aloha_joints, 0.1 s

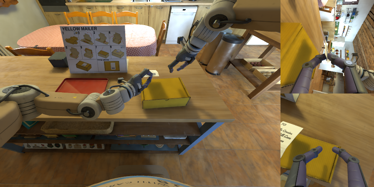R joints 121 17 -123 75 -56 19 -137, 567 -188 150, 35 13 -93, 35 -94 0, 26, tips 0 -22 146, 0 21 147. L joints 72 20 -100 110 23 -52 -110, 501 -51 161, 78 -60 -17, 19 -3 98, 0, tips 0 6 145, 0 -4 145. Torso joints 464. Base. Head 0 48. Camera 103 -3 481, 67 0 -75, 0 -100 0
[1.261, 0.358, -1.739, 1.926, 0.400, -0.900, -1.915, 0.00, 0.000, 0.006, 0.145, 0.000, -0.004, 0.145, 2.112, 0.289, -2.138, 1.303, -0.972, 0.332, -2.395, 0.21, 0.000, -0.022, 0.146, 0.000, 0.021, 0.147, 0.464, 0.000, 0.000, 0.000, 0.000, 0.839]

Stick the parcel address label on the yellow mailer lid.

[1.261, 0.361, -1.739, 1.928, 0.400, -0.898, -1.915, 0.00, 0.000, -0.020, 0.129, 0.000, 0.033, 0.116, 2.112, 0.286, -2.138, 1.301, -0.973, 0.333, -2.394, 0.21, 0.000, -0.022, 0.146, 0.000, 0.021, 0.146, 0.464, 0.000, -0.040, 0.018, 0.000, 0.838]
